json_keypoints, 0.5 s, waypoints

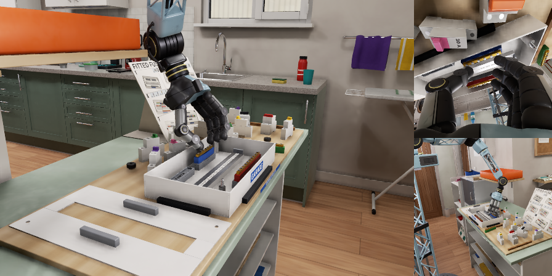R 522 -300 90, -41 22 -88, -75 -64 19, 41, tips 0 -33 176, 30 31 178, 0 31 178, -30 31 178. Camera 584 564 352, -7 -96 -29, -100 7 2
{"arm": {"points": [572.0, -325.6, 196.5, 545.1, -280.1, 84.5, 499.4, -319.0, 96.4], "thumb": [0.0, -33.3, 175.7], "index": [30.3, 31.2, 178.4], "middle": [0.0, 31.2, 177.8], "ring": [-30.3, 31.4, 178.0]}}

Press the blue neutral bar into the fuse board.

{"arm": {"points": [570.2, -325.3, 180.6, 544.1, -279.2, 68.5, 497.2, -318.4, 80.6], "thumb": [0.0, -33.8, 175.9], "index": [30.3, 31.6, 178.5], "middle": [0.0, 32.0, 178.1], "ring": [-30.3, 31.3, 177.6]}}
